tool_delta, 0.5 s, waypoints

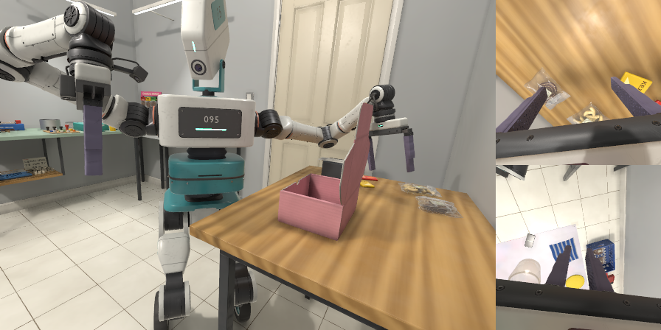R -273 119 405, 7 97 -25, 58 -24 -78, 29. L 513 179 799, 21 97 -14, -41 22 89, 128. Base. Camera 1090, 1 24 97, 100 -5 0

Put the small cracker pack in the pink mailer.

R500500500 L445375569464480447501 B500500500
